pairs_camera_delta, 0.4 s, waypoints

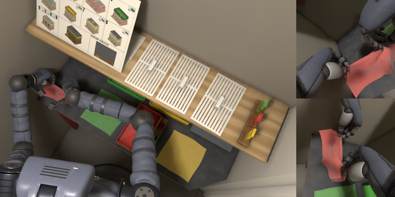R -383 -16 1340, -2 36 93, -50 -82 30, 0, tips 18 46 122, 21 60 125, 4 47 125, -12 48 122, -28 50 109. L -499 -74 1357, -3 35 93, -50 81 -32, 0, tips 17 -51 123, 21 -65 125, 4 -52 125, -13 -54 122, -27 -56 110. Base. Camera 2115, 3 -35 -94

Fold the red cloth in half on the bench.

R: position x=+0 y=+0 z=-4 rotation rx=+0.5 ry=+0.0 rz=-0.1 thumb thumb_x=+0 thumb_y=+10 thumb_z=-5 index index_x=+0 index_y=-9 index_z=-3 middle middle_x=+1 middle_y=-6 middle_z=-3 ring ring_x=+0 ring_y=+1 ring_z=+0 little little_x=+0 little_y=+0 little_z=+0 | L: position x=+0 y=-1 z=-4 rotation rx=-0.1 ry=-0.1 rz=+0.4 thumb thumb_x=+1 thumb_y=-16 thumb_z=-8 index index_x=+0 index_y=+10 index_z=-3 middle middle_x=+0 middle_y=+5 middle_z=-2 ring ring_x=+0 ring_y=+0 ring_z=+0 little little_x=+0 little_y=-1 little_z=+0 | base forward=+0 left=+0 turn_left=+0.0
